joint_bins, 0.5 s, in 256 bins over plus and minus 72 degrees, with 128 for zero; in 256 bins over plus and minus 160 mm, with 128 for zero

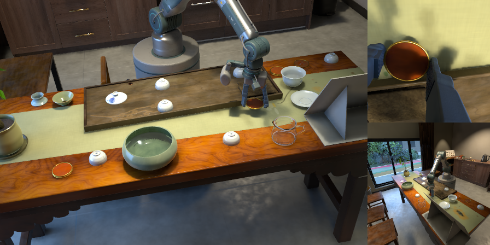R joints -6 41 88 -6 56 -131, 622 41 20, -8 -9 -99, -63 -77 12, 71. Torso joints 47. Base. Camera 1690 -800 977, -70 36 -61, 50 86 -6

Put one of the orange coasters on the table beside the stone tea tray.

128 129 128 128 128 129 185 128 128 128 128
